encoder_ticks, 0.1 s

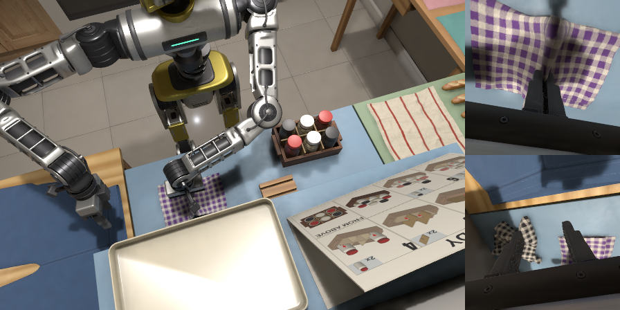R joints 100 79 -109 118 -106 66 -47, 432 -347 1003, 34 0 -94, -94 0 -34, 54. L joints 64 -9 -87 67 63 -86 74, 402 -117 877, 1 0 -100, -3 -100 0, 3. Torso joints 485. Base. Camera 713 -22 1849, -38 7 -92, 28 96 -4
3187,2942,807,3387,840,2797,1514,54,2776,1948,1063,2809,2767,1066,2887,3,485,0,0,2048

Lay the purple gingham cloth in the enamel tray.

3186,2942,807,3387,840,2797,1514,54,2785,1951,1070,2821,2772,1054,2892,0,485,0,0,2048
